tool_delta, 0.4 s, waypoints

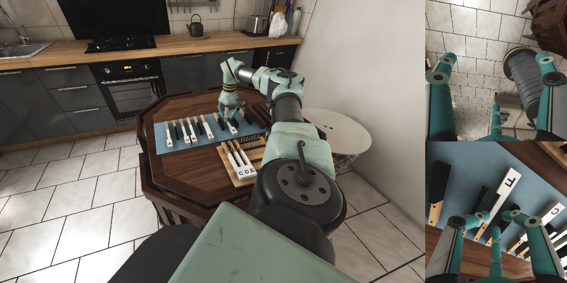R 76 488 700, 0 100 0, -95 0 -31, 26, tips 0 -22 147, 18 10 146, -19 11 146. L -491 215 80, 0 100 0, 56 0 83, 142, tips 0 82 147, 71 -41 147, -71 -41 147. Base. Head -56 43. Camera 1296, 0 68 73, 100 0 0

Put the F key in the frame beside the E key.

R498499534499499500501t500500500i500500500m500500500 L500500500 B500500500
